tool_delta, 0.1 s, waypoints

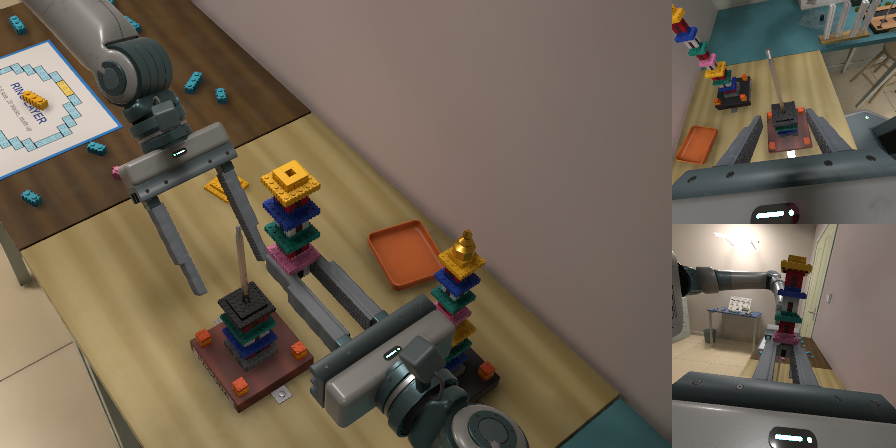R -30 602 476, -61 0 79, 79 0 61, 22. L -113 759 587, 43 71 -56, -80 0 -60, 78. Camera 1674, 2 75 66, 100 -2 0

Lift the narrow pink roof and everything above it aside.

R499499434499499499491 L502500530501499499500
